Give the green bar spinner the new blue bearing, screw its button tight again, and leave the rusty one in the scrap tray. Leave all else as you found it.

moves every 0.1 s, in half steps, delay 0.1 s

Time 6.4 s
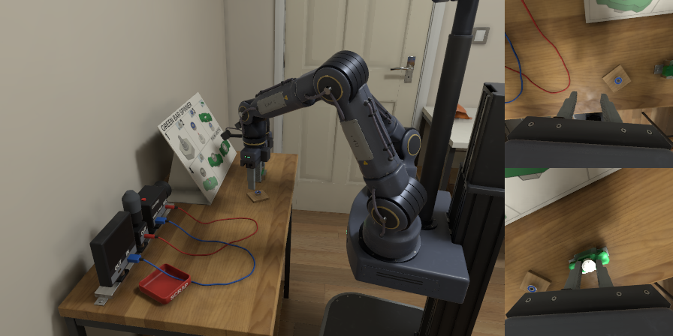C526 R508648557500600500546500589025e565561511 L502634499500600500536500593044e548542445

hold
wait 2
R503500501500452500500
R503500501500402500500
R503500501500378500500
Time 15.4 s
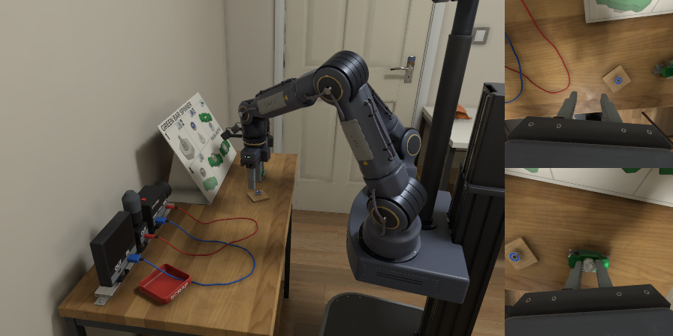C526 R508648557500600500472500596025e568555518 L502634499500600500536500593044e548542445

R502498499500374500500
R502498499500376500500
R501498497499378498500
R501498497499376498500
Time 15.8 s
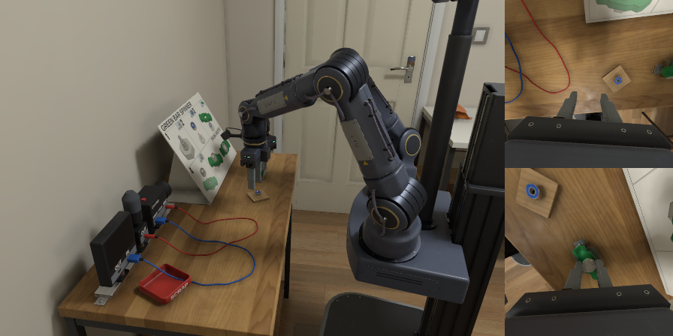C526 R508648557500600501408499539025e571551528 L502634499500600500536500593044e549542445

R501498497497376499500
R501498497498376501500
R503498497498378501500
R503498497499378498500e506498540
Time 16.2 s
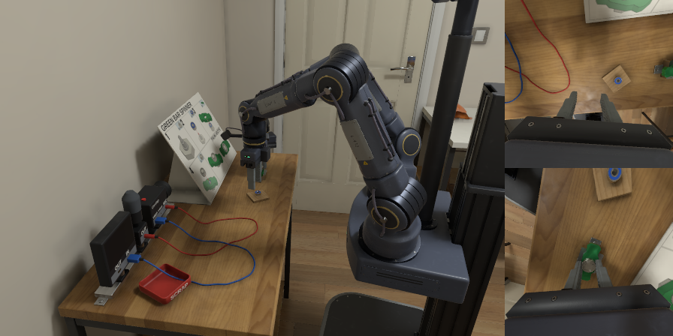C526 R508648557499600501412500453025e573549538 L502634499500600500536500593044e549542445

R503498497499380498500
R504500499499378498500
R504500499497378499500
R504498499499378498500
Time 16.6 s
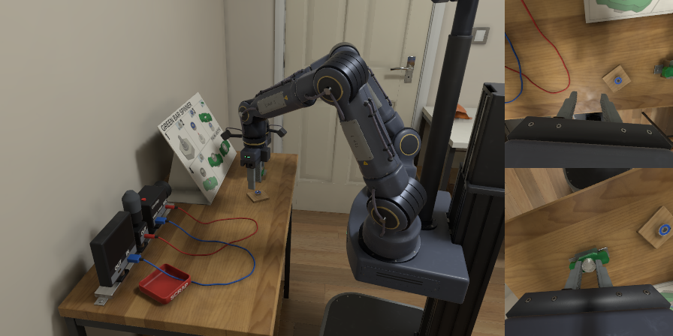C526 R508648557500600501470501405025e575549544 L502634499500600500536500593044e549542445

R504498499499378498500
R504498499499378498500e503506533
R504498499499378498500
R504498499500378500500
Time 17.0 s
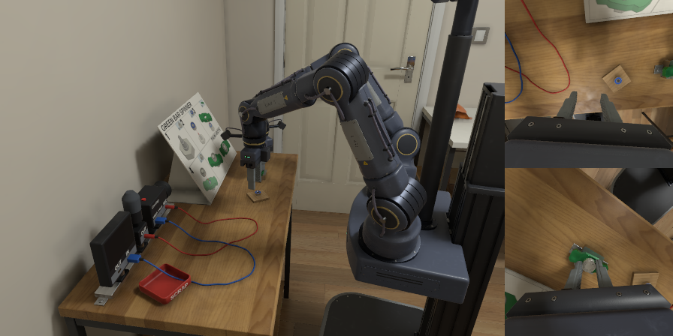C526 R508648557500600500562500422025e576550554 L502634499500600500536500593044e549542445

R504498499500376500500
R504498499499376498500
R504498499499376498500
R502498499499376498500
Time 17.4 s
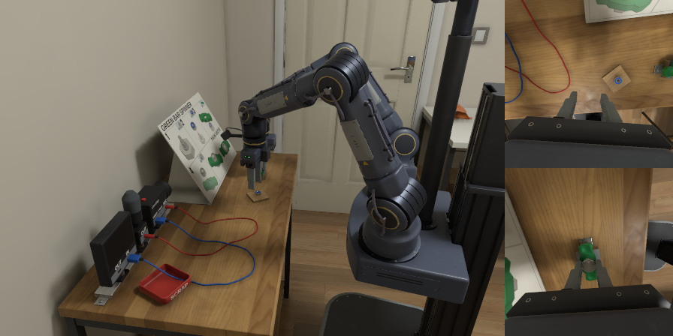C526 R508648557500600500600500498025e577552562 L502634499500600500536500593044e549542445

R502498499500374500500
R502498499500378500500
R502498499500376500500
R502498499500378500500e500512525
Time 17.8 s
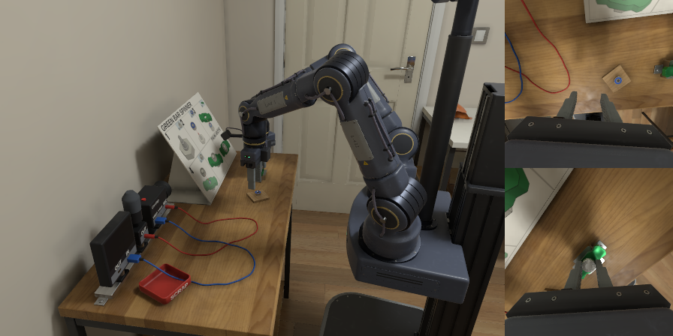C526 R508648557500600500573500569025e578554567 L502634499500600500536500593044e549542445

R502498499500384500510
R502498499500426500509
R502498499500470500500
hold
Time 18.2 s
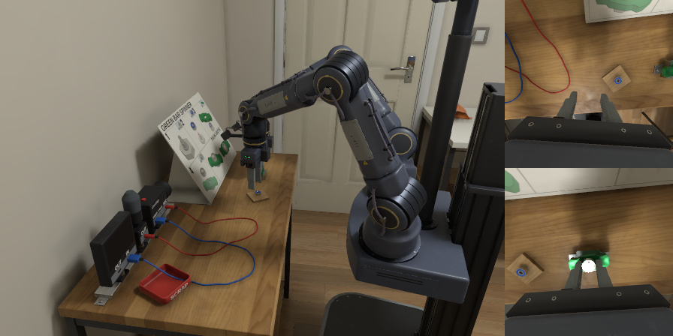C526 R508648557500600500515500599025e578556571 L502634499500600500536500593044e549542445

hold
hold
hold
hold
R502500499500550500500
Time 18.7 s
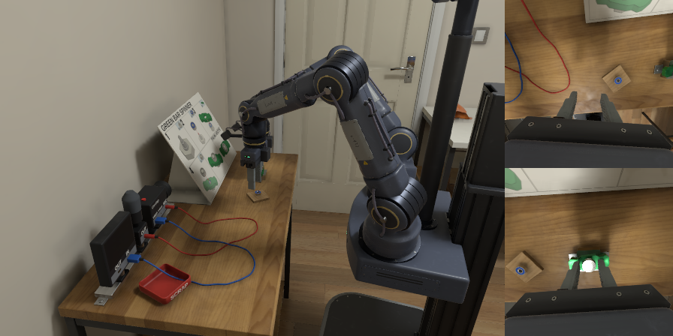C526 R508648557500600500514500599034e578556572 L502634499500600500536500593044e549542445

R502500499500598500500
R502498499500622500500
R502498499500622500500
R502498499501626502500
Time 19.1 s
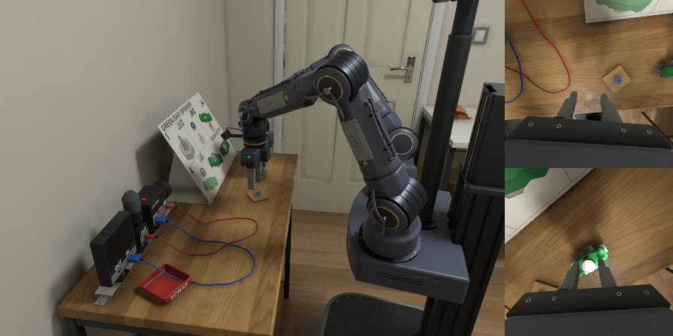C526 R508648557500600500579500561034e577554567 L502634499500600500536500593044e548542445

R501498497501624502500
R502498499500622500500
R502498499500624500500e493490462
R502500499500622500500
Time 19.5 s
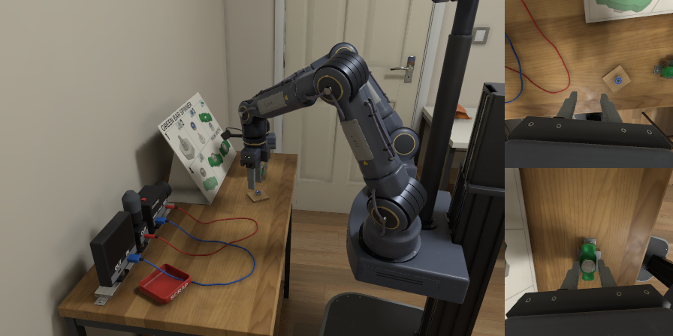C526 R508648557500600500599500488034e577552562 L502634499500600500536500593044e548542445

R501498497500622500500
R502498499500624500500
R500498500500622500500
R502500499500624500500
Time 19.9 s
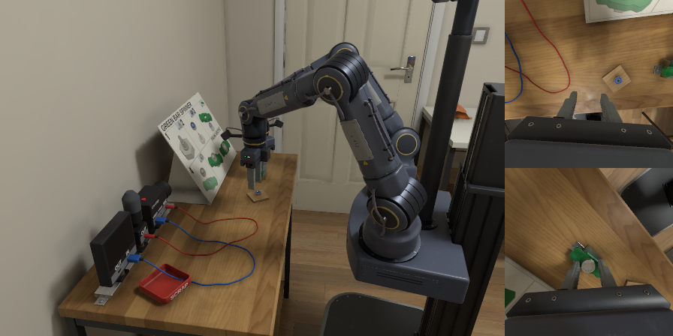C526 R508648557500600500554500416034e576550555 L502634499500600500536500593044e548542445

R502500499500624500500
R502498499500626500500e492498454
R502498499500624500500
R502498499501622502500
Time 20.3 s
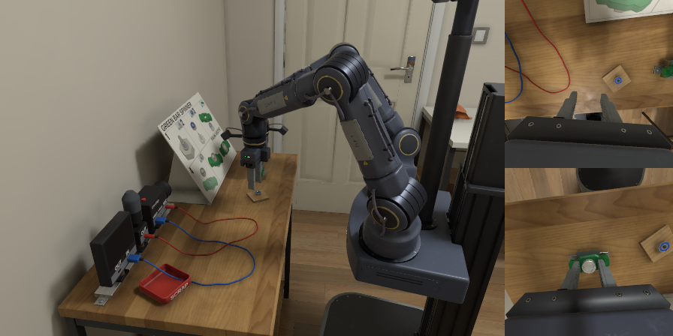C526 R508648557500600500459500409034e574549544 L502634499500600500536500593044e549542445

R502500499500624500500
R502498499500622500500
R502498499500624500500
R502498499500624500500
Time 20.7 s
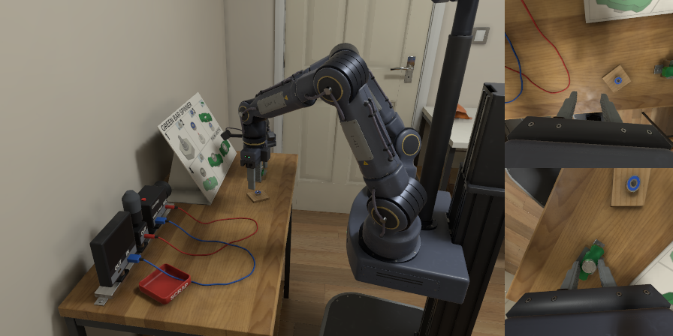C526 R508648557500600500403500474034e573550536 L502634499500600500536500593044e549542445

R503500501500622500500
R503500501501624502500
R502500499501624502500e486516448
R502498499500624500500
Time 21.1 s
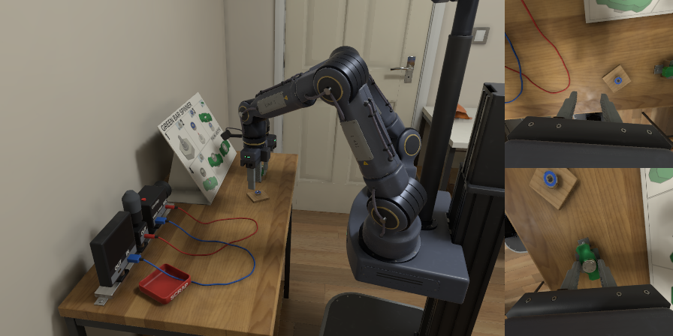C526 R508648557500600500413500549034e571551529 L502634499500600500536500593044e549542445

R502498499500622500500
R502498499500624500500
R502500499500624500500
R502500499500624500500
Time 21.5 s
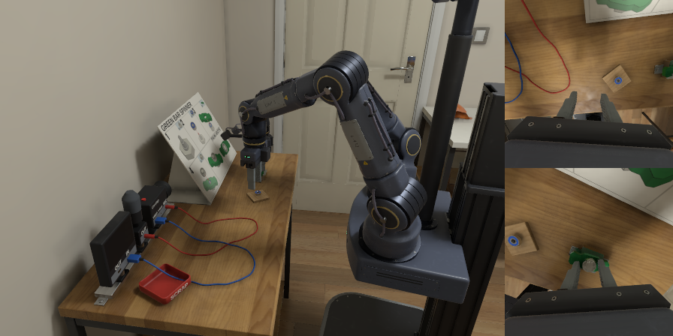C526 R508648557500600500493500600034e567556517 L502634499500600500536500593044e548542445

R503498501500614500466
R502498499500572500500
R500500500501528502500
hold
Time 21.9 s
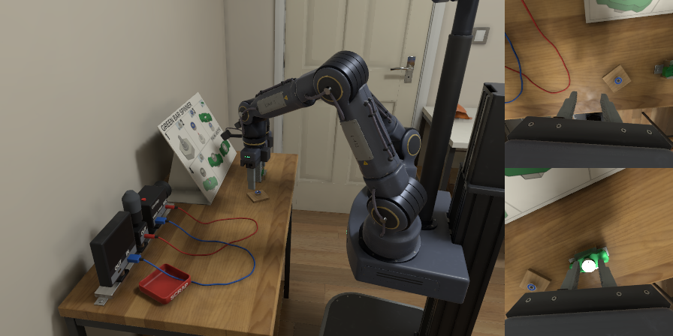C526 R508648557500600500546500589027e566560512 L502634499500600500536500593044e548542445

R503498501500500500500
hold
hold
hold
R502498499500452500500
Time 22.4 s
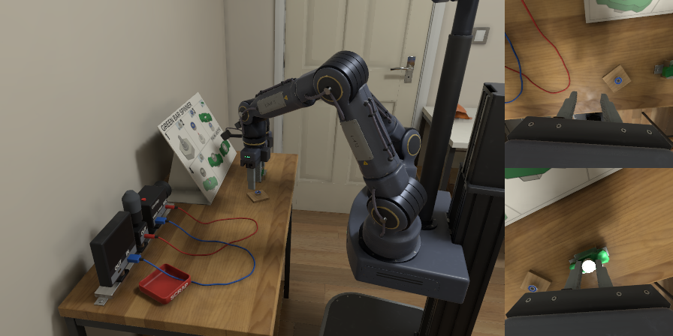C526 R508648557500600500546500589025e566560512 L502634499500600500536500593044e548542445

R502498499500402500500e507482527
R502498499500376500500
R502498499500378500500
R502498499500376500500
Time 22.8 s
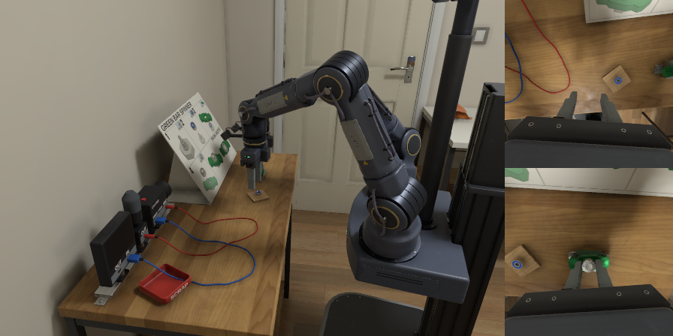C526 R508648557500600500493500600025e567557516 L502634499500600500536500593044e548542445

R502498499500376500500
R502498499498378501500
R502500499497374499500
R502498499499376498500
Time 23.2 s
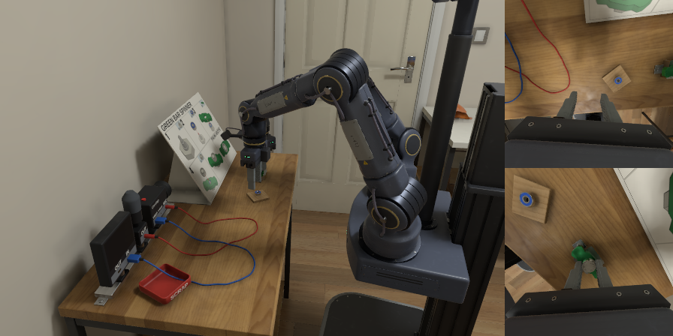C526 R508648557500600501418499558025e570552526 L502634499500600500536500593044e548542445

R502498499500374500500
R504498499500376500500
R504498499500376500500e508496540
R504500499499378498500
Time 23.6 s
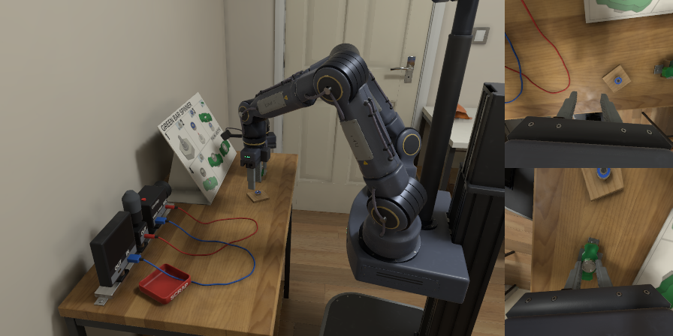C526 R508648557500600501407500463025e573549538 L502634499500600500536500593044e548542445

R504500499499378498500
R504500499499378498500
R504498499499376498500
R504498499499378498500
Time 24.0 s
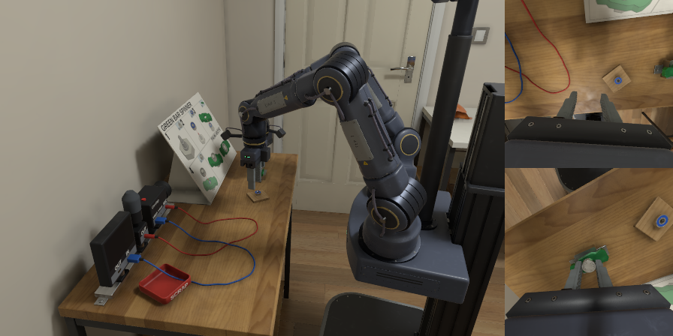C526 R508648557499600501470501405025e575549547 L502634499500600500536500593044e549542445

R504498499499378498500
R504498499499376498500
R504498499499376498500
R504498499499376498500e500508532
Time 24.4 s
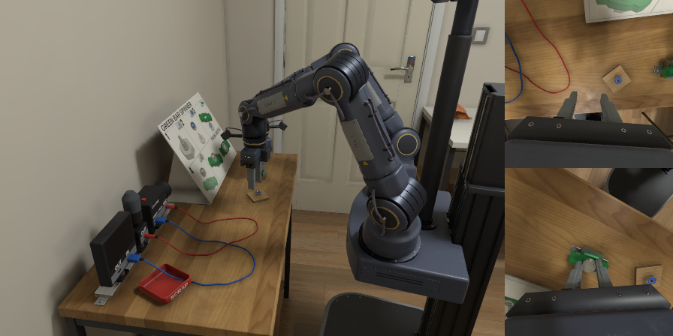C526 R508648557500600500554501416025e576550555 L502634499500600500536500593044e549542445

R504498499500376500500
R504498499500376500500
R504498501500378500500
R503498501499378498500
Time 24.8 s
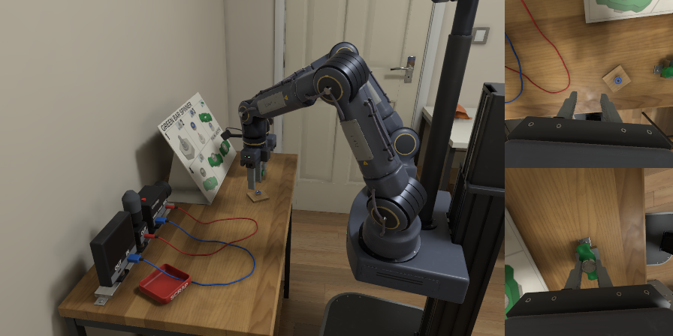C526 R508648557499600500597501477025e577551560 L502634499500600500536500593044e549542445

R502498499501376497500
R502498499502376499500
R502496499500378500500
R502496499500378500500
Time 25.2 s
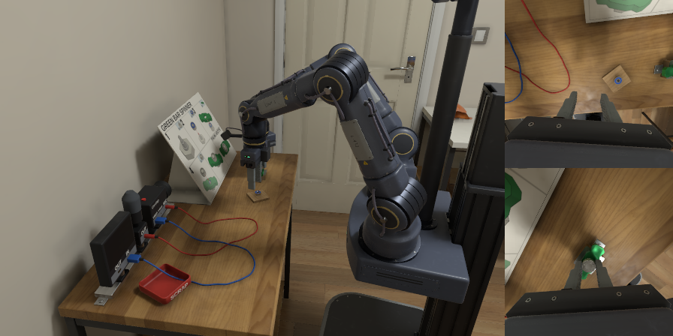C526 R508648557500600501572500569025e578554568 L502634499500600500536500593044e549542445

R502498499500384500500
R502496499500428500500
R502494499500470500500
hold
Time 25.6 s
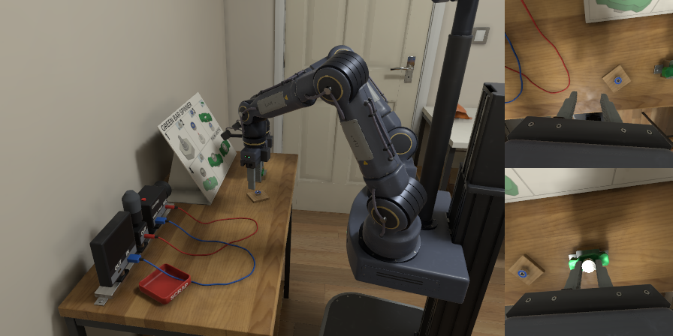C526 R508647557500600501516499599025e578556572 L502634499500600500536500593044e549542445

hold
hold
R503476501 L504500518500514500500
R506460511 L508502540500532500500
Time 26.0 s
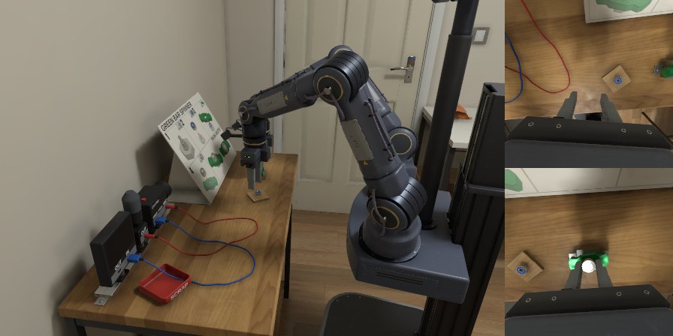C526 R508646557500600501515499599025e579556572 L503634500500600500539500592044e548542445

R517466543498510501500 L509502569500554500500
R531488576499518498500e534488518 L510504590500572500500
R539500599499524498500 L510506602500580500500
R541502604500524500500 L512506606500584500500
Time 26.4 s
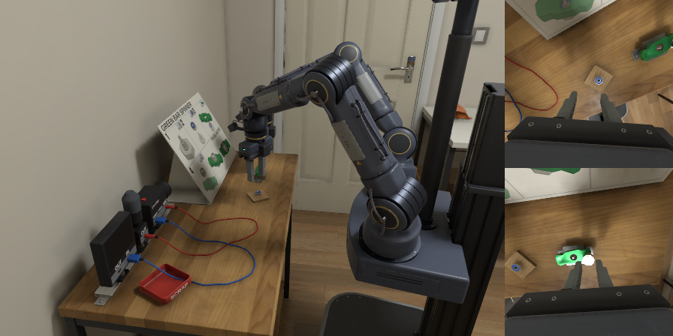C526 R513642570500600500525500597015e586553575 L504636517500600500576500565044e542547455

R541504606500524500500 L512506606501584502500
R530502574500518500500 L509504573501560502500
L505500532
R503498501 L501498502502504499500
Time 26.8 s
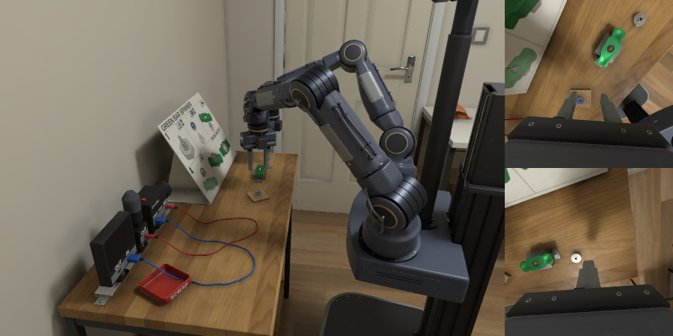C526 R519643586500600499537501593000e591553579 L506637533500600499596500529044e538553465

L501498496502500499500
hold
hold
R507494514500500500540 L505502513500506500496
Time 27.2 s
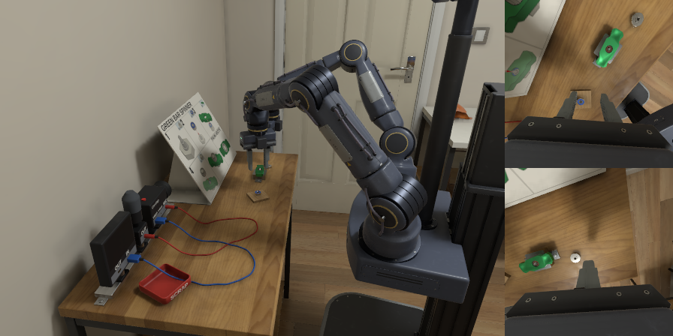C526 R519642585500600500537500593000e591553579 L506637533500600500596500528044e538553465

R515488531 L508504529500514500500
R526480557 L516508552500524500500
R532474574 L519510566501532502500
R538472584e536508530 L520512576501536502500
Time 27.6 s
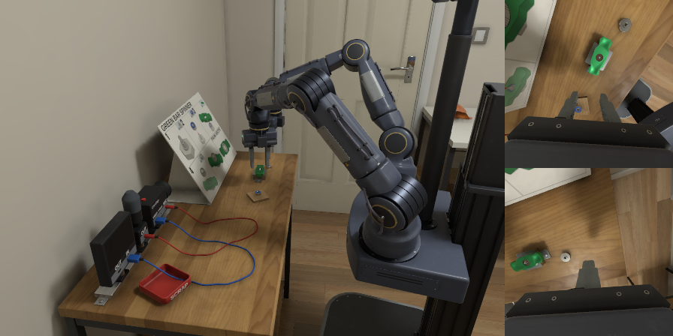C526 R523640594500600500537500593006e594552581 L508638540500600500599500516040e537555470

R539472588e545526556 L521512578500538500500
R539472586e552546577 L520512576500536500500
R537470587e552562583 L519512574502536499500
R535472581e547574581 L519512574502536499500
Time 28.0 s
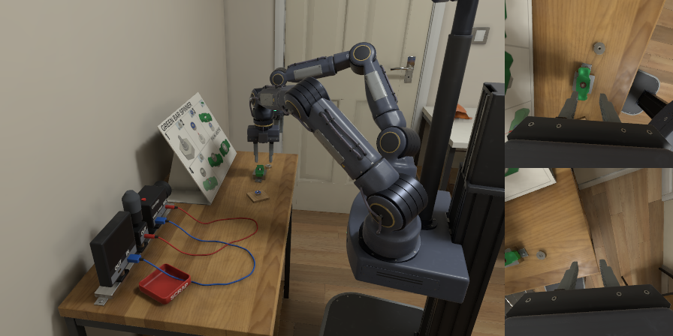C526 R530634612500600499537501593040e603557591 L512641556500600499599500490040e537564482

R531476572e538580573 L519512572501536502500
R524482551e524568555 L519516567501530502500
R515488531e513550536 L516518558501520502500
R506492513502500499500e502528518 L513518542502510499500
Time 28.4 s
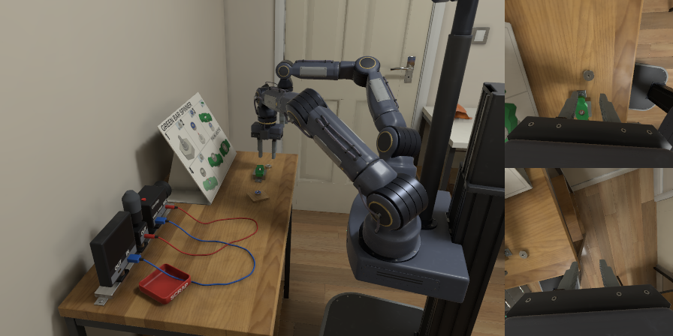C526 R536630625500600499537501593040e612571605 L516644571500600499595500467040e539574495

L508514529
L505510513
hold
L502498499
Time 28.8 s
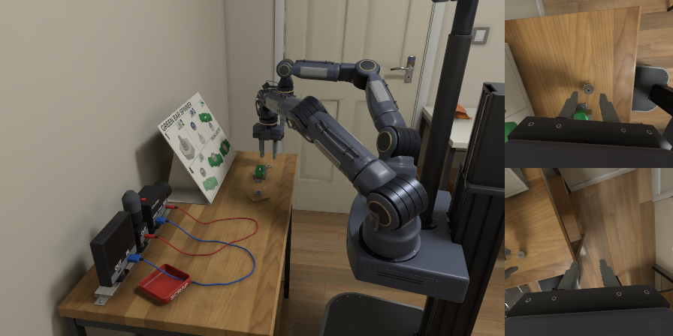C526 R537630627500600500537500593040e613574607 L517647577500600500594500465040e542581502

hold
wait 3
R501498496 L501498496
L500498494
R501498496
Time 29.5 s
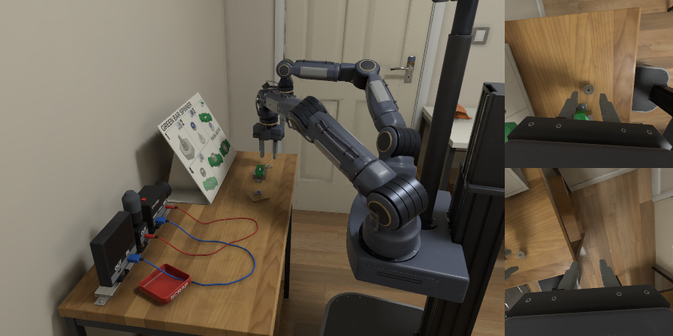C526 R537630626500600500537500593040e613574607 L517647577500600500594500465040e542581502

hold
hold
L501512497500500500497
L501528497
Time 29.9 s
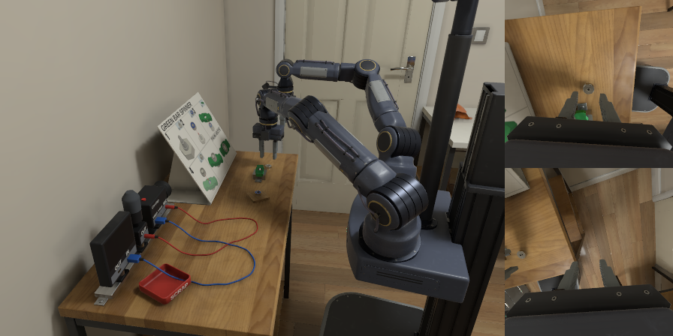C526 R537630626500600500537500593040e613574607 L517647577500600500594500465040e542581502

L501538497
L500538500
L499532498
L499524498
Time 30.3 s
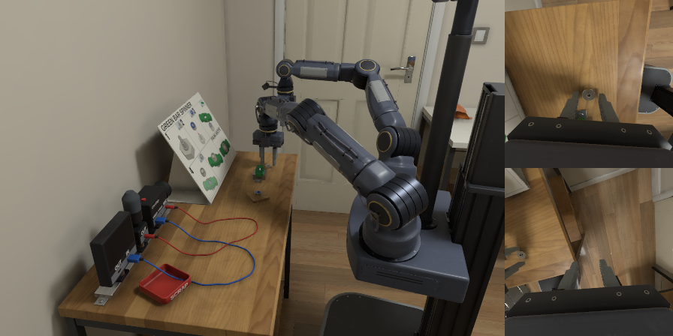C526 R537630626500600500537500593040e613574607 L517655577500600500594500465037e540584503

L501510497
hold
hold
L501498497500500500463
hold
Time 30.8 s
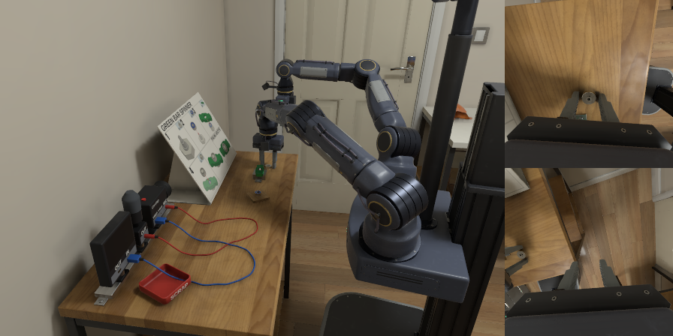C526 R537630626500600500537500593040e613574607 L517657577500600500594500465037e540584503

hold
hold
hold
hold
hold
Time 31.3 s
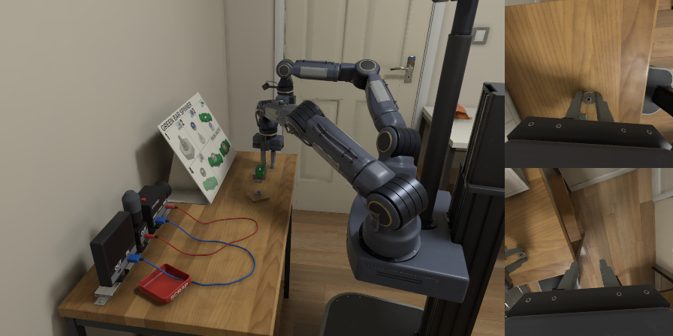C526 R537630626500600500537500593040e613574607 L517657577500600500594500465025e540584503

hold
R501494496494500502500e501514508 L501488496
R500492494489500504500e501530516 L501478496
R500490487481500507500e504546524 L502462493
R498486482472500512500e505556528 L503452490
R498480471463500515500e507556527 L502436482
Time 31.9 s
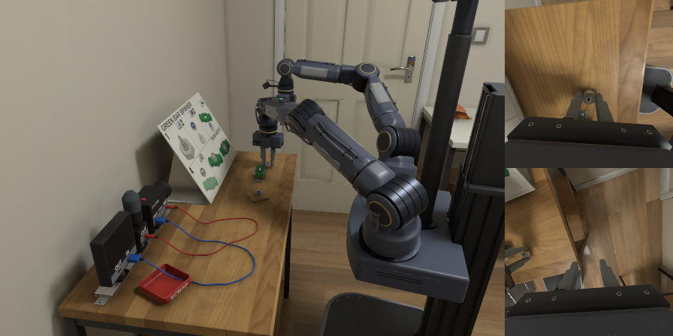C526 R536628625497599490537510592040e614582611 L517652576500600500594500465025e541581501

R498478458455500518500e508550523 L503432471502500499500
R496476440451500517500 L503430461511500496500
R495476424445500519500 L506430451521500493500
R493474407442498522500 L507434440534500488500
